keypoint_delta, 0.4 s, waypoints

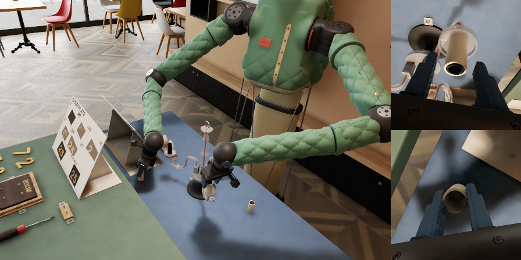R -211 966 1075, -33 94 8, 23 0 97, 26. L 102 815 863, -16 93 32, -88 1 -47, 46. Base. Camera 1028, 3 55 83, 100 -5 0

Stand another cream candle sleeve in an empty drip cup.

R531426471504499498491499480 L554473506509503498514504487 B500500499
